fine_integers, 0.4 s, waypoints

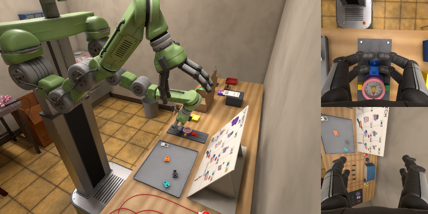R 694 -93 486, 41 11 -90, 90 8 42, 126, tips 18 -74 147, 18 74 147, -18 74 147, -18 -74 147. L 511 261 23, -38 0 -93, 0 100 0, 2, tips 18 12 128, 18 -6 127, -18 -17 131, -18 17 131. Base. Camera 866 -565 748, -41 74 -53, 89 46 -5
69421,-9297,48614,19124,21164,5396,12610,1842,-7382,14668,1842,7365,14673,-1842,7365,14673,-1842,-7363,14674,51133,26119,2324,-58,-27570,21,235,1842,1205,12786,1842,-629,12710,-1842,-1714,13101,-1842,1680,13098,0,0,0

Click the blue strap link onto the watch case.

69434,-9300,48607,19127,21165,5396,12610,1842,-7381,14669,1842,7362,14674,-1842,7362,14674,-1842,-7362,14674,51143,26132,2362,-56,-27565,16,473,1842,1285,12869,1842,-929,12760,-1842,-1015,12750,-1842,1030,12748,-9,-3,-1
